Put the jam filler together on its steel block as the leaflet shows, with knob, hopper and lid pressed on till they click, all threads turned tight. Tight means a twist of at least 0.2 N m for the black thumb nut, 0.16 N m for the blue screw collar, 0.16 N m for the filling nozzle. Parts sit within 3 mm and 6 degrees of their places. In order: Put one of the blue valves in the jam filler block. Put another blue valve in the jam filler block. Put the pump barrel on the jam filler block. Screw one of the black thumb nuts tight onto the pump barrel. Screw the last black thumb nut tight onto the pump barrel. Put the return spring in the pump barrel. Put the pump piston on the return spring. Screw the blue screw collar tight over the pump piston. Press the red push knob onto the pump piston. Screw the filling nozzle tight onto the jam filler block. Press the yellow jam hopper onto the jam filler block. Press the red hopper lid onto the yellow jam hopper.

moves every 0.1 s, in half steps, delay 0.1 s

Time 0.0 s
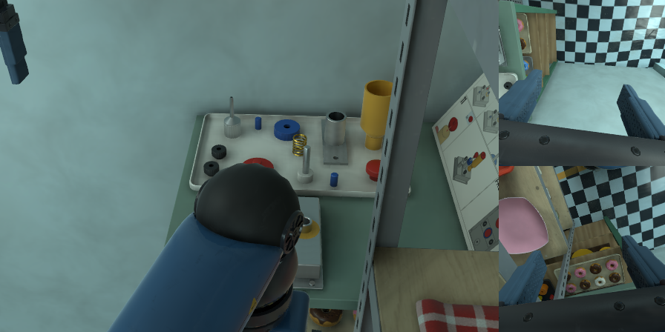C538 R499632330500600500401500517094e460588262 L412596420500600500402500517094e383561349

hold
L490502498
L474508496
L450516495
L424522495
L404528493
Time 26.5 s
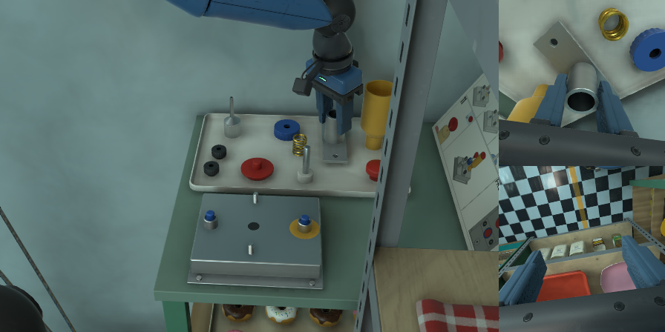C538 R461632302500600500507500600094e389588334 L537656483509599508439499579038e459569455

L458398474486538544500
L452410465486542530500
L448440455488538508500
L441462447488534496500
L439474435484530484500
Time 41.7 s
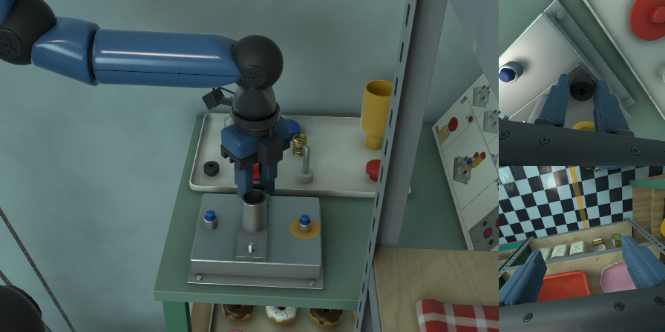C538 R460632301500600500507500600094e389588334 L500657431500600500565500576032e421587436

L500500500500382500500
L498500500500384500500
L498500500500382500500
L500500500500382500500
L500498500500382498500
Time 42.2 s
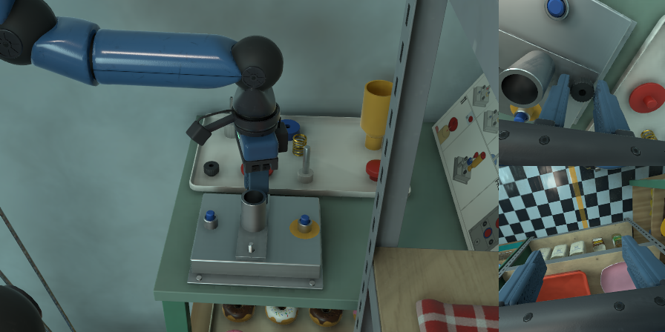C538 R460632301500600500507500600094e389588334 L500657431500600500460500591032e421587436

L500498500500384498500
L500500500498384500500
L500500500498382500500
L500500500500382500500
L500500500500382500500
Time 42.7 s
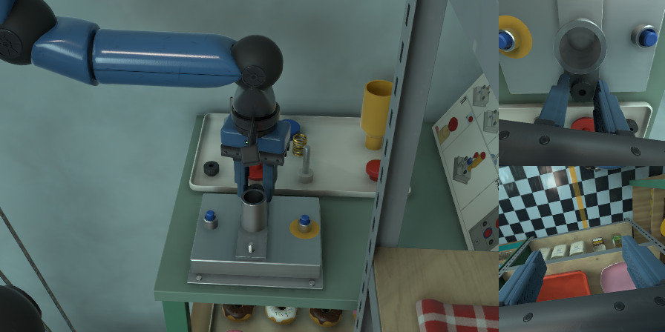C538 R460632301500600500507500600094e389588334 L500657431500600500400500504032e421587437

L500500500500384500500
L500498500500382500500
L500498500500382500500
L500500500500390500468
L500500500500434500500
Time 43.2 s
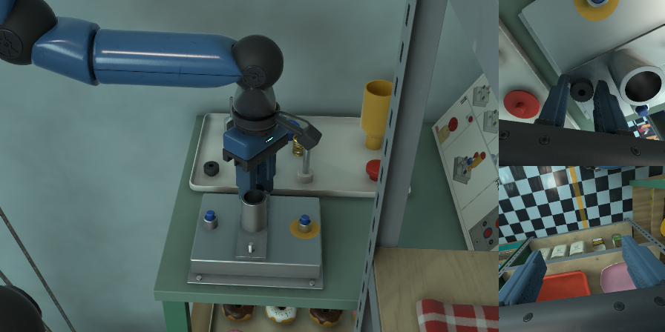C538 R460632301500600500507500600094e389588334 L500657431500600500452500412032e421587436

L500500500500478500500
L498500500500496500500
L498500500
hold
hold
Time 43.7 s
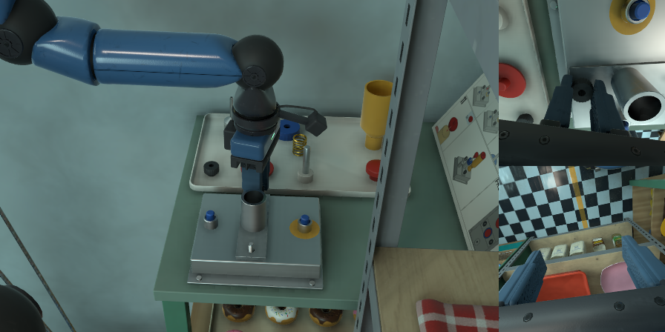C538 R461632301500600500507500600094e389588334 L500657432500600500470500405025e421587437

hold
L498500500500550500500
L498500500500600500500
L498500500500616500500
L498500500500616500500
L498500500500616500500
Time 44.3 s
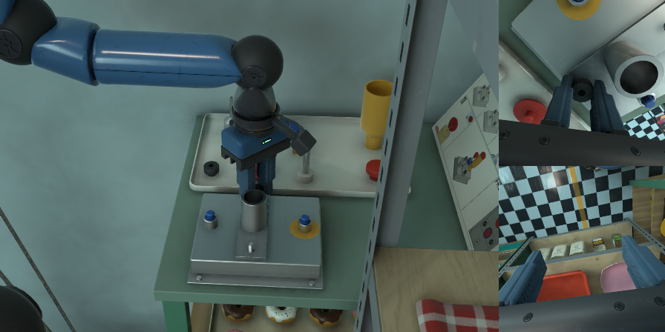C538 R461632301500600500507500600094e389588334 L500657431500600500410500456025e421587437

L500500500500618500500
L500500500500618500500
L500500500500618500500
L500500502500618500500
L500500500500618500500
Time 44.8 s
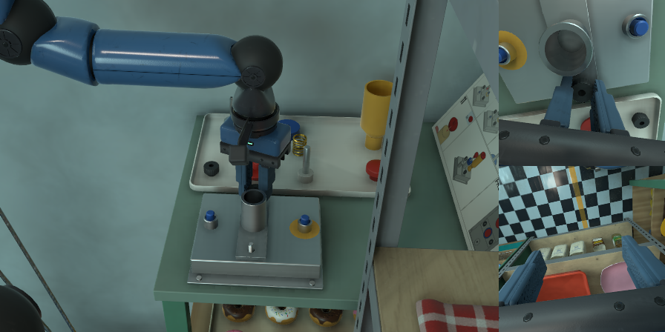C538 R460632301500600500507500600094e389588334 L500657431500600500421500562025e421587437

L500500500500616500500
L500500500500616500500
L502500500500618500500
L502500500500618500500
L502500500500618498500
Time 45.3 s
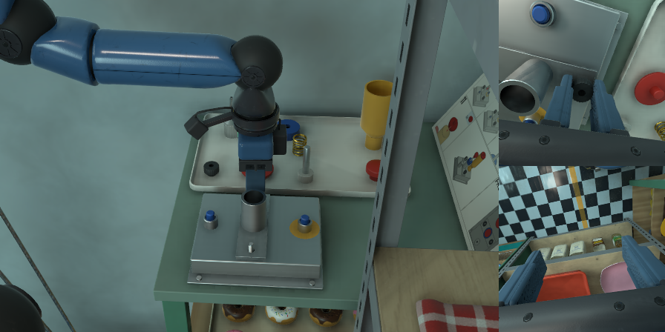C538 R460632302500600500507500600094e389588334 L500657432500600500521500598025e421587437

L502500500500616500500
L502500500500618500500
L502500498500618500500
L500500498500616500500
L500500498500616500500
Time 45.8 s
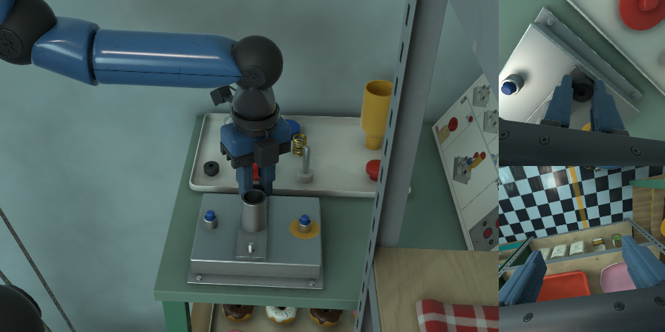C538 R460632302500600500507500600094e389588334 L500657432500600500597500525025e421587437

L500500498500618500500
L500500498500618500500
L500500498500618500500
L500500498500618500500
L500500498500618500500
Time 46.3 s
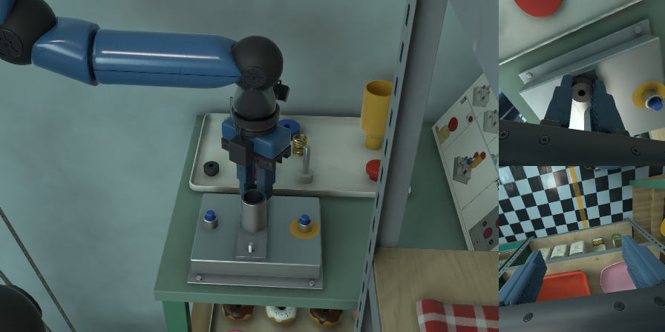C538 R461632302500600500507500600094e389588334 L500657432500600500565500424025e421587436

L498500498500610500510
L498500498500568500507
hold
hold
hold
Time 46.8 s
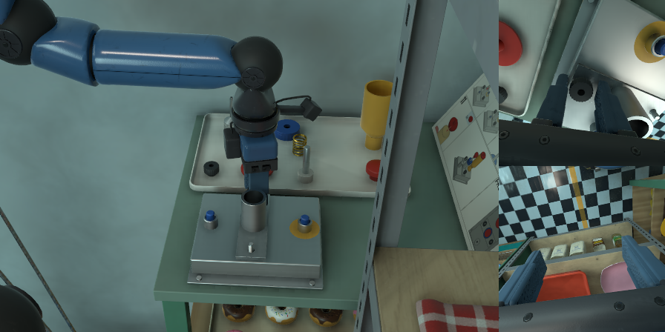C538 R461632301500600500507500600094e389588334 L500657431500600500518500402035e421587436

hold
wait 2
L500500500500452500500
L500500500500402500500
L500498500500384500500
L500498502500382500500
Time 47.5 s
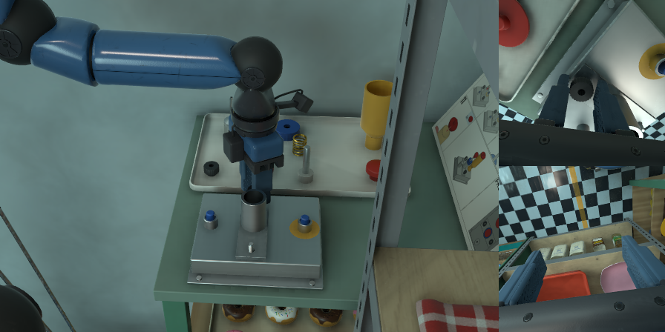C538 R461632301500600500507500600094e389588334 L500657431500600500561500421032e421587436

L500500502500384500500
L500500500500384500500
L500500500500382500500
L500500500500382500500
L500500500500382500500
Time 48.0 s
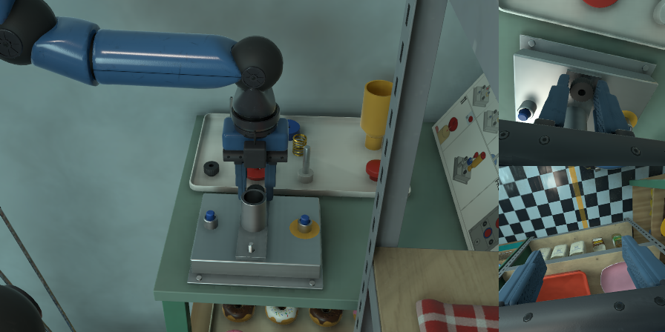C538 R461632301500600500507500600094e389588334 L500657432500600500598500520032e421587437

L500498500500382500500
L500498500500384500500
L500500500500384500500
L500500500500382500500
L500500500500382498500
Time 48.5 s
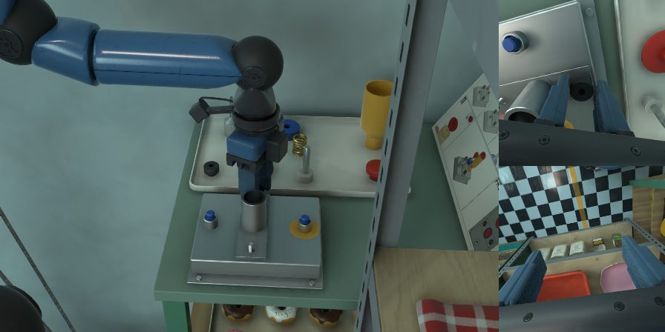C538 R460632301500600500507500600094e389588334 L500657432500600500526500597032e421587436

L500500500500382498500
L498500500498384500500
L500498500498382500500
L500498500500382500500
L500500500500382500500
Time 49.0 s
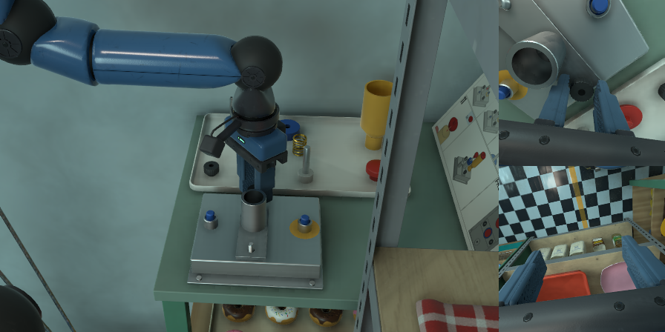C538 R460632301500600500507500600094e389588334 L500657432500600500424500565032e421587437

L500500500500384500500
L500500500500382500500
L500500500500382500500
L500500500500384500500
L500498500500384500500
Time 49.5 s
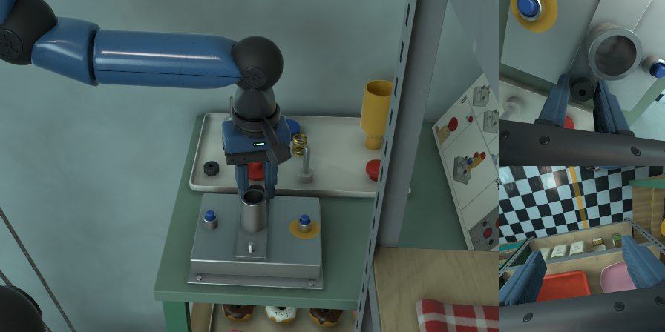C538 R461632301500600500507500600094e389588334 L500657432500600500404500471032e421587436

L498498500500382500500
L500500500500390498468
L500500500500432498500
hold
hold
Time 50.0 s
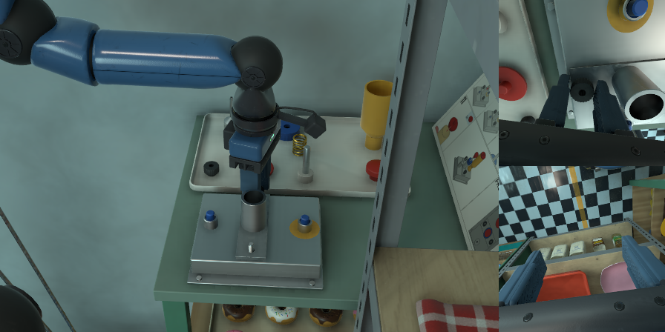C538 R460632301500600500507500600094e389588334 L500657432500600500470500405026e421587437

L500500500500500500500
hold
hold
L500500500500550500500
L500500500500600500500
L500500500500616500500
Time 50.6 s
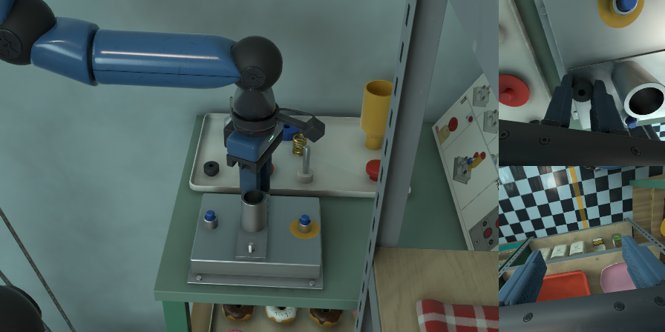C538 R460632301500600500507500600094e389588334 L500657432500600500437500422025e421587437

L500500500500616500500
L500500500500618500500
L500500500500618500500
L500500500500618500500
L500500500500616500500
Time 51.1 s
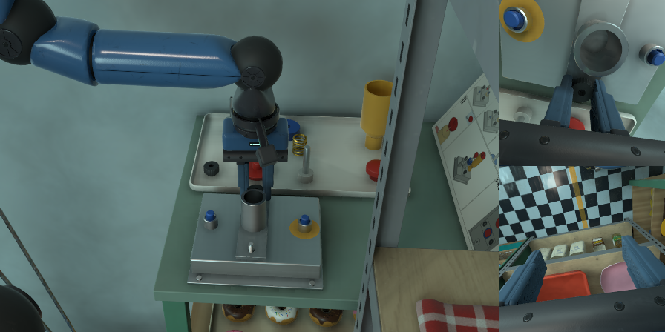C538 R460632301500600500507500600094e389588334 L500657431500600500402500522025e421587437

L500500500500616500500
L500500500500618500500
L500500500500618500500
L500500500500618500500
L500500500500618500500
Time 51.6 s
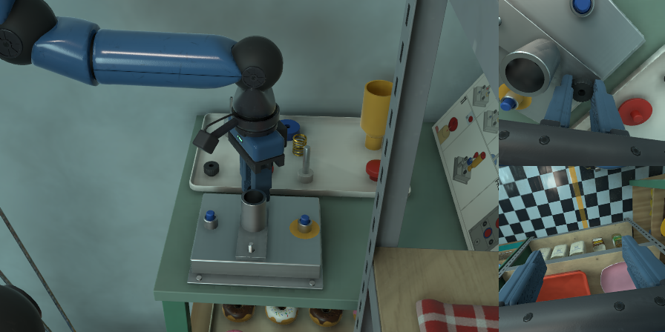C538 R460632301500600500507500600094e389588334 L500657432500600500476500597025e421587437

L500500500500616498500
L500500500500616498500
L500500500500618500500
L500500500500618500500
L500500500500618500500
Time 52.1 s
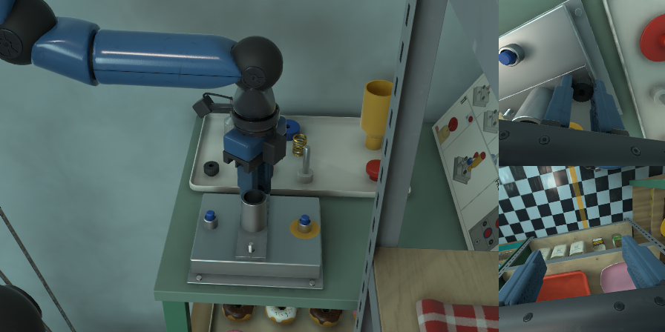C538 R460632302500600500507500600094e389588334 L500657432500600500577500564025e421587437

L500500500500618500500
L500500498500616500500
L500500498500618500500
L500500498500618500500
L500500500500618500500
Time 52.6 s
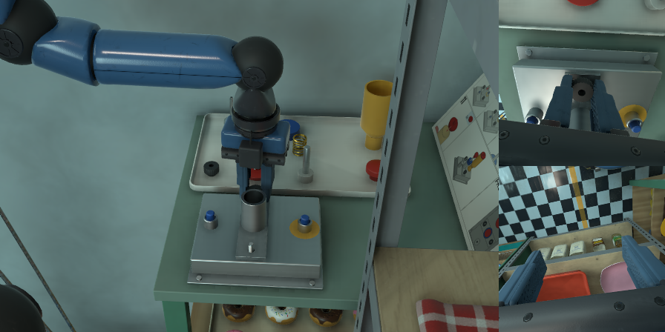C538 R461632302500600500507500600094e389588334 L500658432500600500591500459025e421587437

L500500500500618500500
L500500500500616500500
L500500500500608500510
L500500500500568500507
L500500500500524500500
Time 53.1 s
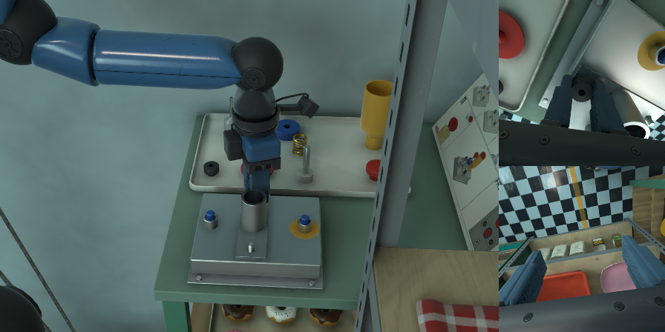C538 R460632301500600500507500600094e389588334 L500658432500600500520500402025e421587436

hold
hold
hold
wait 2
L498498500498450500500
L498498500498400500500
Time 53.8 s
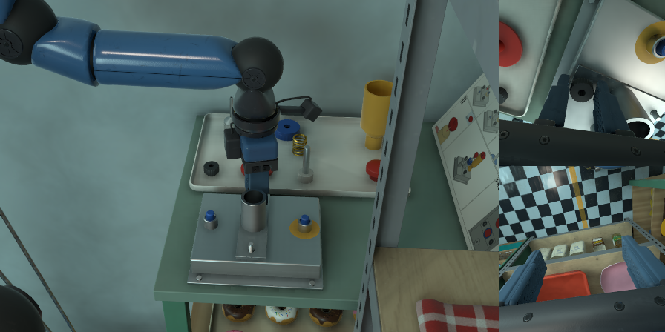C538 R461632301500600500507500600094e389588334 L500657432500600500532500405032e421587437

L500500500500384500500
L500500500500384500500
L500500498500384500500
L500500500500382500500
L500500500500382500500
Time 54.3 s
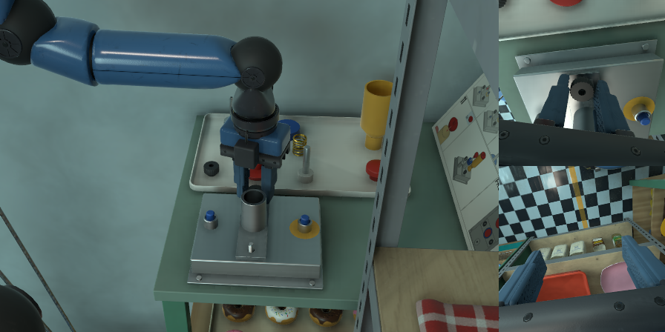C538 R461632301500600500507500600094e389588334 L500658431500600500599500487032e421587437

L500498500500384500500
L500498500500384500500
L500500500500382500500
L500500500500382500500
L500500500498384500500
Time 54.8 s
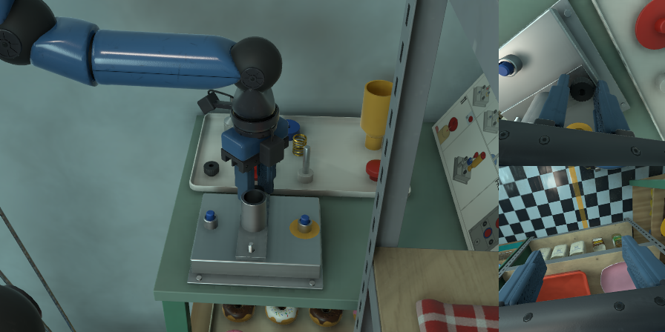C538 R460632301500600500507500600094e389588334 L500658432500600500556499583032e421587436

L500500500498382500500
L498500500500382502500
L498498500500384502500
L500498500500382500500
L500500500500382500500
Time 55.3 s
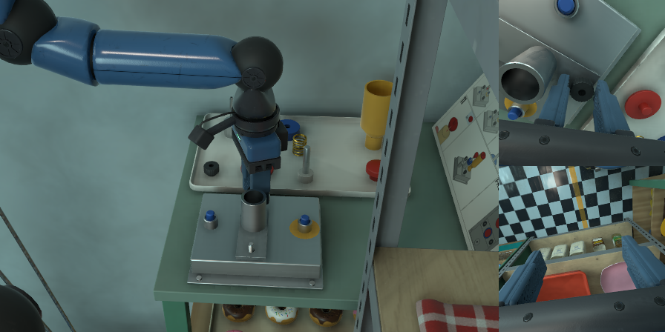C538 R461632301500600500507500600094e389588334 L500657432500600500450500586032e421587436

L500500500500382500500
L500500500500384500500
L500500500500384500500
L500500500500382500500
L500498500500382500500
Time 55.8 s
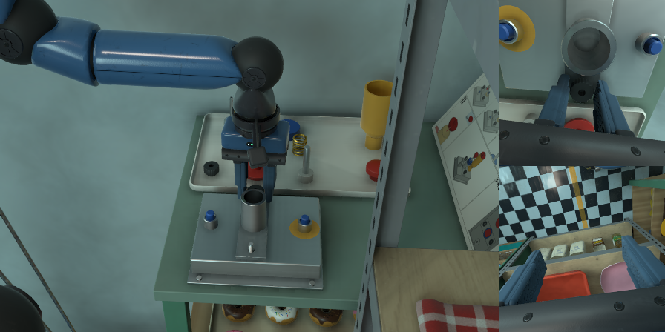C538 R460632301500600500507500600094e389588334 L500658432500600500400500493032e421587437

L500498500500384500500
L500500500500384500500
L500500500500382500500
L500500500500390500468
L500500500500432500500
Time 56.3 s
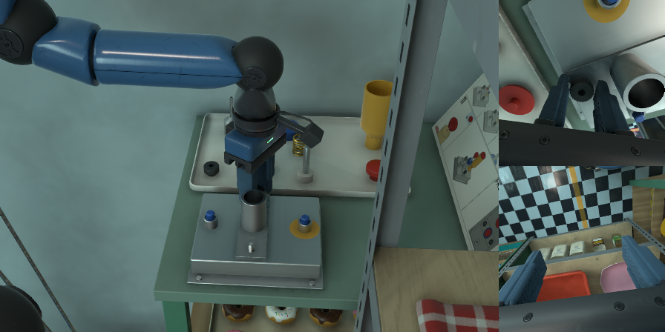C538 R460632301500600500507500600094e389588334 L500657432500600500460499408032e421587437

L498500500500476500500
hold
hold
hold
hold
hold
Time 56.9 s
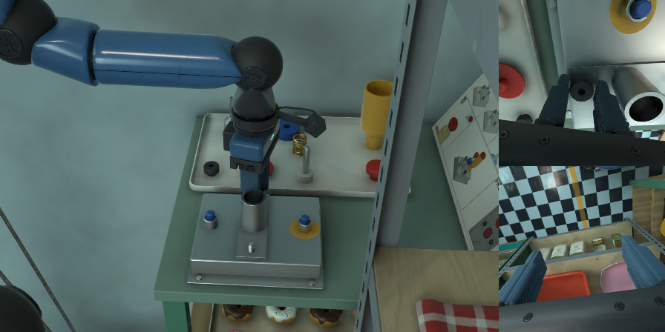C538 R460632301500600500507500600094e389588334 L500658432500600500470500405027e421587437

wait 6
L500498498
hold
hold
L500498498500550500500
L500498498500598498500
L500498498500616498500
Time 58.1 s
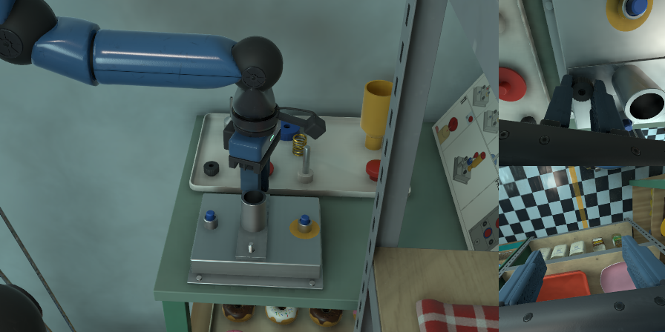C538 R461632302500600500507500600094e389588334 L500658432500600500447500415025e421587437

L500498498500618500500
L500498498500618500500
L500498498500620498500
L500498498500620498500
L500498498500618500500
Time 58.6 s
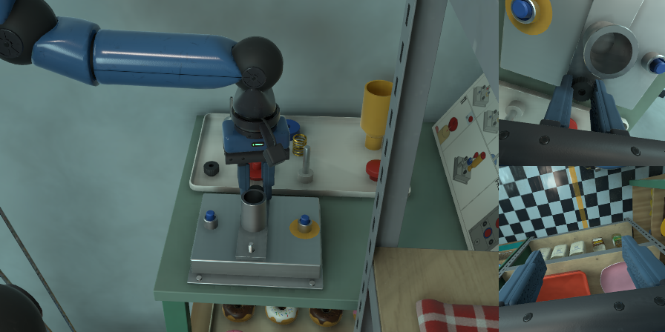C538 R461632302500600500507500600094e389588334 L500658432500600500400500510025e421587437

L500498498500618500500
L500498498500618500500
L498498498500620498500
L498498498500620498500
L498498498500618500500
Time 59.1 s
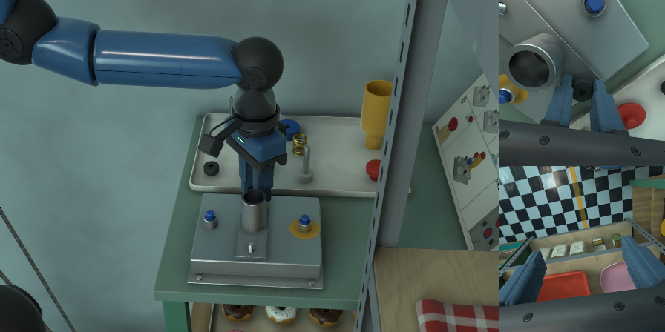C538 R461632302500600500507500600094e389588334 L500658432500600500465500594025e421587437

L498498498500618500500
L498498498500618500500
L498498498500618500500
L498498498500618500500
L498498498500618500500
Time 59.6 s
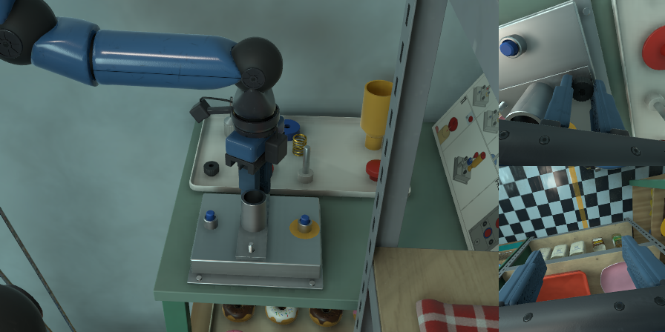C538 R461632302500600500507500600094e389588334 L500658432500600500568500573025e421587437

L498498498500620500500
L498498498500618500500
L500498498500618500500
L500498498500618500500
L500498498500618500500
